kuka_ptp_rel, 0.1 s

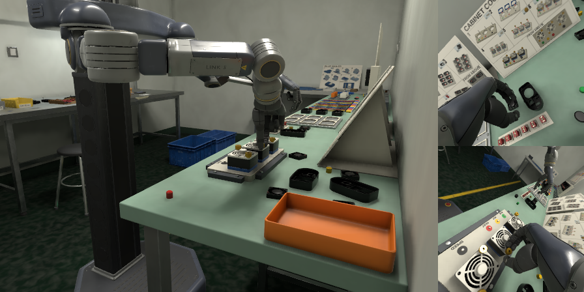R joints 29 87 -90 69 121 -74 -68, 513 -57 70, 0 0 -100, -22 97 0, 17, tips 15 31 124, 24 62 125, 7 63 125, -10 40 66, -21 39 59. L joints 90 74 -76 106 71 -71 12, 450 405 99, 0 0 -100, -100 0 0, 22, tips 16 -28 125, 24 -65 125, 6 -65 125, -10 -40 66, -22 -40 59. Torso joints 477. Base. Camera 775 -791 267, -45 85 -26, 88 47 0

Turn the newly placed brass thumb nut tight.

R: PTP_REL {A1 -5.22, A2 0.38, A3 -0.12, A4 -7.46, A5 0.66, A6 -8.36, A7 -11.69}
R: GRIP(16.9)
L: GRIP(21.9)
